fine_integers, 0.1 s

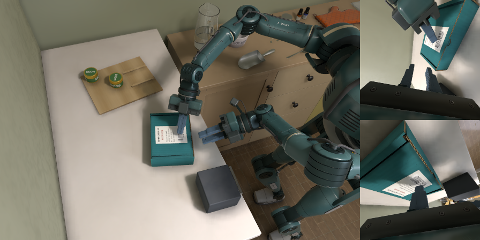R 608 -120 81, 27 52 -81, -89 46 0, 0. L 547 -39 136, 92 -3 -39, -39 6 -92, 30. Base. Camera 770 465 961, -15 -57 -80, -98 21 4
60827,-12033,8079,-13397,22049,4306,0,54708,-3948,13629,-14376,15583,-9809,3015,0,0,0

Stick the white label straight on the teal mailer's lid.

60533,-11996,7079,-13410,22053,4341,37,54726,-3932,13625,-14387,15570,-9791,3015,17,-4,0
